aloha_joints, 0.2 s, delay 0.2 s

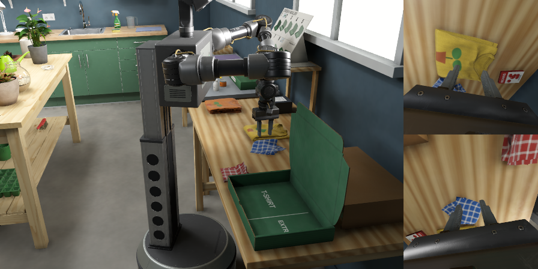R joints 96 5 -110 113 -70 -2 81, 410 -46 948, 0 0 -100, -90 -43 0, 40. L joints 105 45 -126 131 -57 -12 100, 409 271 951, 9 -11 -99, 94 34 5, 51. Torso joints 798. Base. Camera 459 -1657 1658, -19 89 -41, 98 20 -2
[1.827, 0.783, -2.194, 2.288, -0.988, -0.211, 1.737, 0.46, 1.680, 0.084, -1.916, 1.977, -1.216, -0.032, 1.422, 0.37, 0.798, 0.000, 0.000, 0.000]

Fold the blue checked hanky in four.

[1.827, 0.782, -2.194, 2.288, -0.988, -0.211, 1.739, 0.46, 1.659, 0.045, -1.941, 1.949, -1.188, -0.058, 1.131, 0.34, 0.798, 0.000, 0.000, 0.000]
